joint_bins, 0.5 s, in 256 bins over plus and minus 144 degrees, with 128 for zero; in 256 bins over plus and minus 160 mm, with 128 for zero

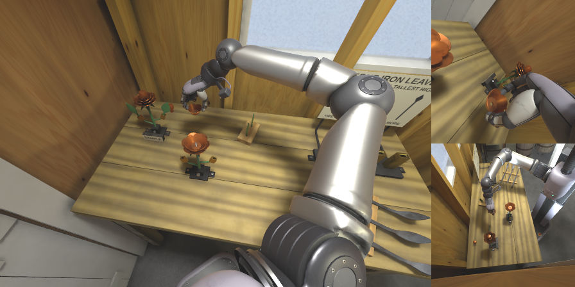R joints 127 61 54 92 -52 -53 -37, 535 -209 1049, 4 1 -100, 59 81 3, 25, tips 13 13 104, 13 64 105, 5 37 56, -8 35 50. Torso joints 780. Base. Head -31 53. Camera 115 -40 1445, 52 -31 -80, -51 -86 0

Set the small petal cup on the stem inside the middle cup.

137 137 128 147 125 124 135 31 128 128 128 128 128 128 128 128 128 128 128 128 128 128 128 128 128 128
